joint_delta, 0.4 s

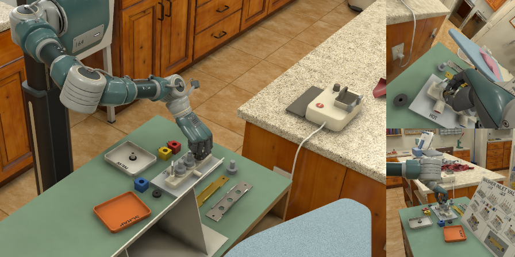R joints 87 22 -112 104 42 -70 99, 539 30 910, -1 0 -100, 100 -1 -1, 8, tips 15 37 123, 23 61 125, 6 58 125, -10 40 64, -21 39 57. Torso joints 747. Base. Camera 1312 -1154 2045, -45 67 -59, 81 59 5

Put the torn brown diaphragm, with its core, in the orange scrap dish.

R564529534546570469467498t500502500i500500500m500498499r500501497l500501498 T502 B500500500
